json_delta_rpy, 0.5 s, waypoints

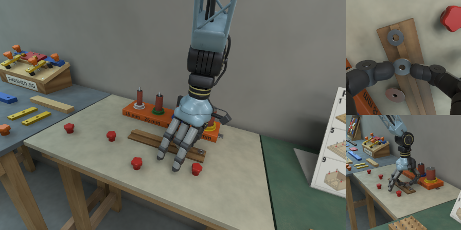R 498 -422 30, 0 0 -100, -83 56 0, 20, tips 0 -25 158, 30 105 171, 0 19 160, -30 102 173. Camera 49 -370 384, 87 2 -49, 9 -99 12

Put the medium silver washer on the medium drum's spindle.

{"arm": {"position": {"x": 47.0, "y": 34.5, "z": 60.0}, "rotation": {"roll": -0.2, "pitch": 0.4, "yaw": 0.1}, "grip": 0.04, "thumb": {"thumb_x": 0.0, "thumb_y": 7.4, "thumb_z": -3.2}, "index": {"index_x": 0.0, "index_y": -9.9, "index_z": 4.4}, "middle": {"middle_x": 0.0, "middle_y": -11.4, "middle_z": -5.2}, "ring": {"ring_x": 0.0, "ring_y": -6.5, "ring_z": 3.1}}}
